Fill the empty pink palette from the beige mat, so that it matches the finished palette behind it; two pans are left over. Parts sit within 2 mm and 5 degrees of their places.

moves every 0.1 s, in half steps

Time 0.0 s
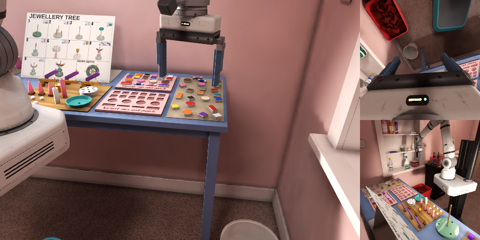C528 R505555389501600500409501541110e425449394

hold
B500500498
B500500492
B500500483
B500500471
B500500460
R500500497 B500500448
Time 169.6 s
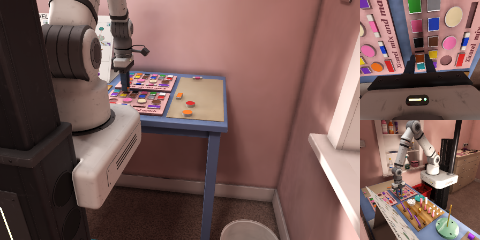C528 R448610512500600499487499401025e445471466

R500514500
R500510500
R500506500
R500506500
R500506500
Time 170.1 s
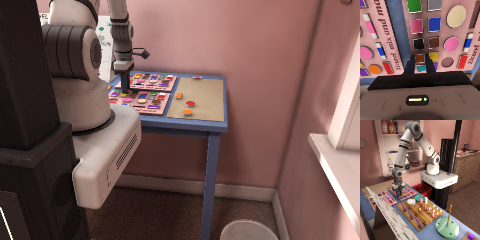C528 R448613513500600500487500401025e445472468

R500508500500500500510
hold
hold
hold
hold
R500500497500500500492
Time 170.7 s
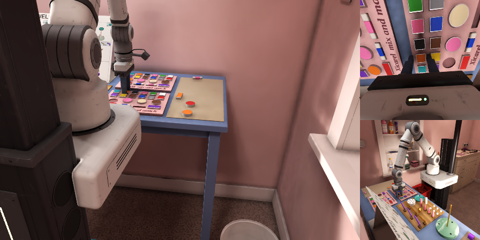C528 R448614513500600500487500401035e445473469

hold
hold
hold
hold
hold
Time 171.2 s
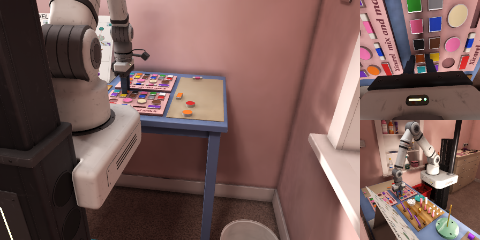C528 R448614512500600500487500401027e445473469

R500490503
R502480504
R510468509
R524462516501498499500
R550464531500496500500
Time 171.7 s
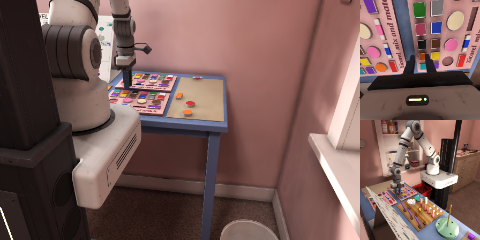C528 R452607515500600500488500401027e446470466

R572472546500494500492
R591486557500494500500
R598494564500492500500
R600498565500492500500
R601500567500492500500
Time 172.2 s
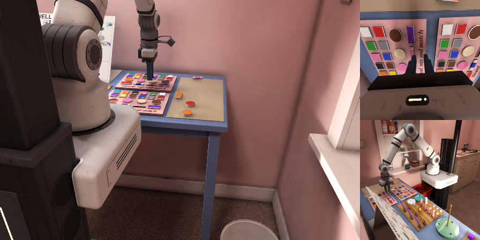C528 R474604529500600499494499400019e457475469

R601502567501494499500
R603500565501494499500
R603500565501494499500
R601500567500494500500
R601502567500494500500
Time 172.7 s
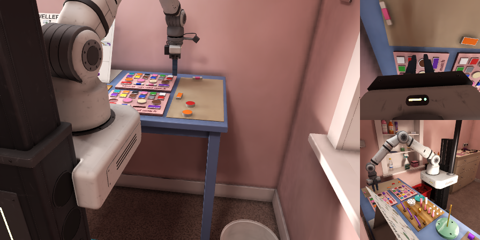C528 R500605546500600499499499400019e470489476

R600504565500492500500
R597506563503492500500
R591510560503494500500
R575512548501494499500
R556512537
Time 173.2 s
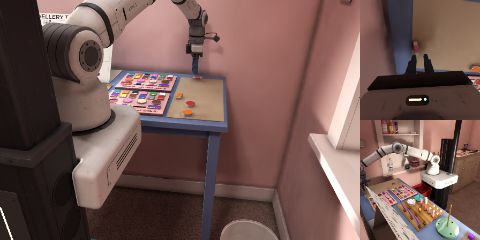C528 R522607560500600499505499400019e482511483

R531510522501496499500
R515506511
R503504503
R500500500
hold
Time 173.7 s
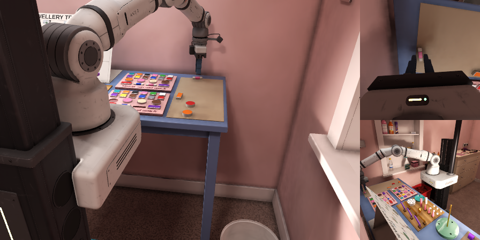C528 R525608562500600500506500400019e484517485

hold
hold
R499506499
R499514499
R499522499
R500522500
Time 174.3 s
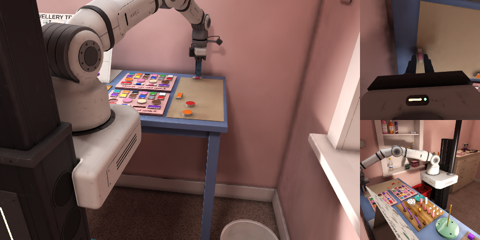C528 R524611562500600500506500400019e484518485

R499520499
R500514500
R500510500
hold
hold
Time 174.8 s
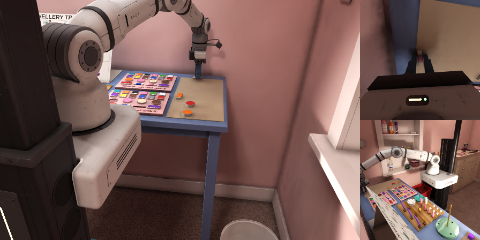C528 R524614562500600500506500400019e485521486

R499500499500500500490
hold
hold
hold
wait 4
R501490499
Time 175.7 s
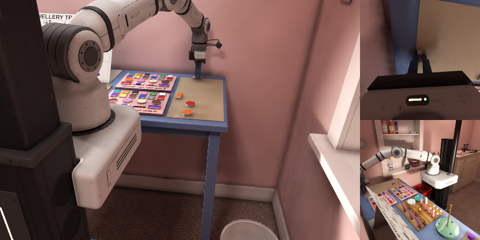C528 R524614562500600500506500400011e485520486

R500478497
R494466489
R483460477500502500500
R465462455500504500500
R450468433500506500500
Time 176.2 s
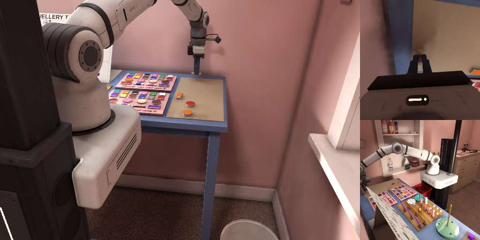C528 R521607558500600500505500400011e483509482

R437482414500506500500
R433492407500506500500
R431500403499504501500
R431500403499506501500
R429500402499506501500
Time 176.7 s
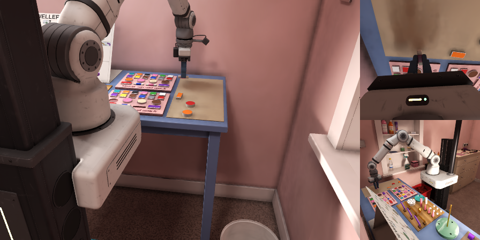C528 R505605535500600501500501400011e475485472

R428498403497506500500
R430498405497506500500
R430500405
R431500403500506500500
R431500403500506500500
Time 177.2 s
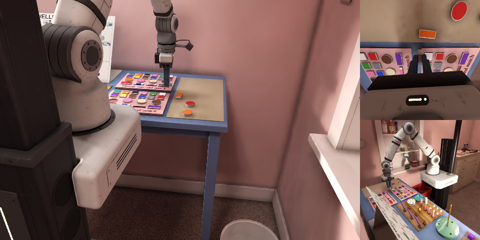C528 R488605511500600500495500400011e466471461

R430498405499506501500
R431498406499506501500
R434500409499506501500
R439502413500506500500
R448506426500506500500
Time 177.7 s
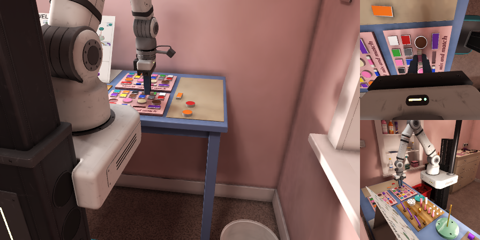C528 R471605488500600500490500401011e459462452

R459508444
R474512466499504501500
R485512481499504501500
R494512492
R497508497
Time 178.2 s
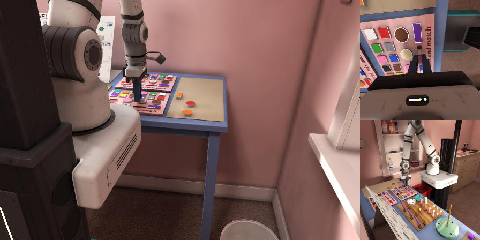C528 R465608480500600500487500401011e456461452

R500504500
hold
hold
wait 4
R503506500
R506512500500498500500
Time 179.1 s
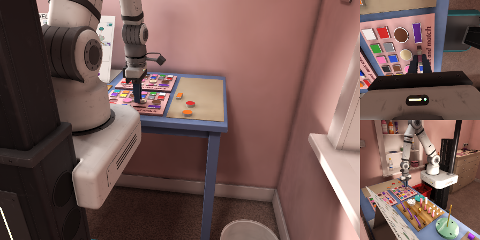C528 R465609480500600500487500401011e457461452

R506516500
R503516500
R501514499
R500512500
R500508500
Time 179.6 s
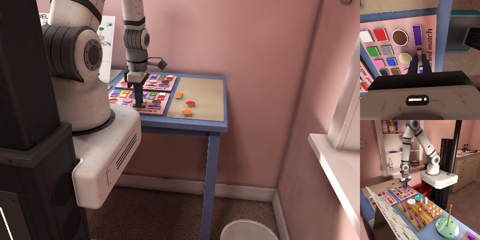C528 R466612480500600500487500401011e458464456

R500506500
R500506500
R500508500500500500504
hold
hold
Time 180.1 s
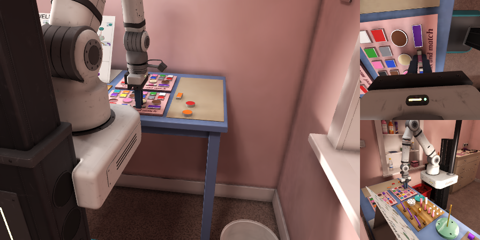C528 R466614480500600500487500401015e459465457

hold
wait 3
R500490500
R501480499
R510468498500504500500
R522462493500510500500
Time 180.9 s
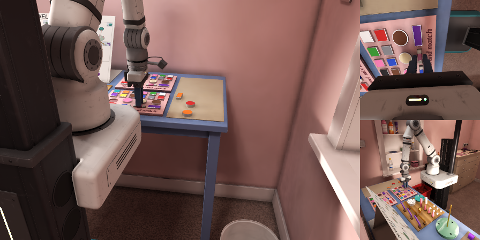C528 R466611479500600500487500401015e458463454

R548464489500518500500
R567472482500524500528
R585484480500528500500
R594494476499530499500
R598500475499530499500
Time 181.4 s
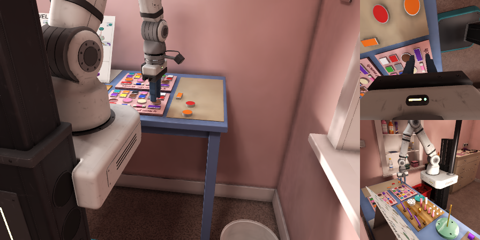C528 R483605475500600500467500406033e466460445

R596502476499530499500
R594506476500528500500
R587510478500528500500
R570514482501526499500
R552512487500524497500
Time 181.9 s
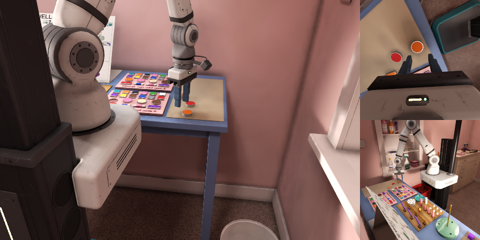C528 R505607470499600500445500417043e480463442

R529510491499516499500
R514508496499508499500
hold
hold
hold
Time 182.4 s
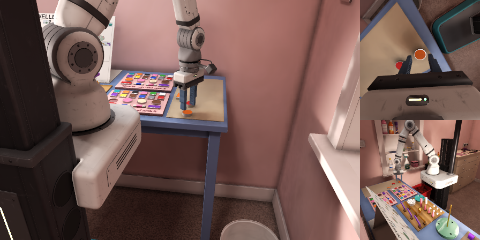C528 R509608469500600500439500421043e483465442

hold
hold
R500506500
R497514500
R497522500
R497524500
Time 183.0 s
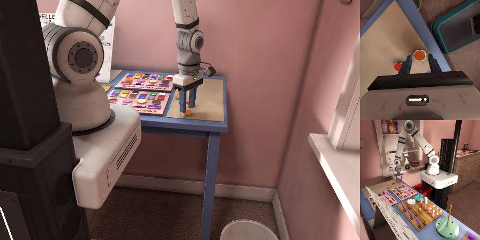C528 R509611469500600500439500421043e484466444

R500522500
R500516500
R500508500
R500504500
hold
